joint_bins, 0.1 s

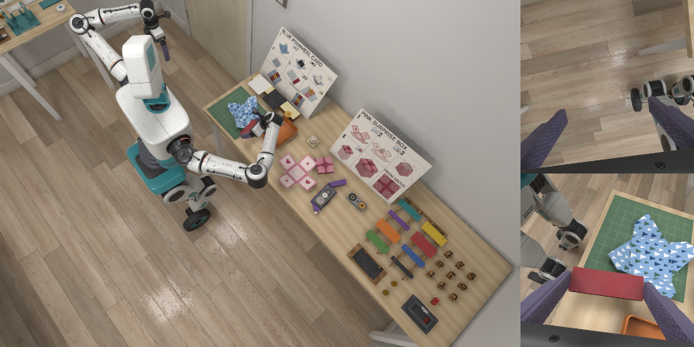R joints 109 58 -114 102 -51 69 -73, 421 -184 115, -15 51 -85, 96 28 0, 112. L joints 32 116 -11 124 121 -96 26, 273 407 233, 0 0 -100, 0 -100 0, 128. Torso joints 309. Base. Camera -110 -870 1634, 26 28 -93, 80 -60 4

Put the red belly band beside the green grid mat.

128 128 128 128 128 128 128 215 129 128 128 128 128 128 128 255 128 129 128 123
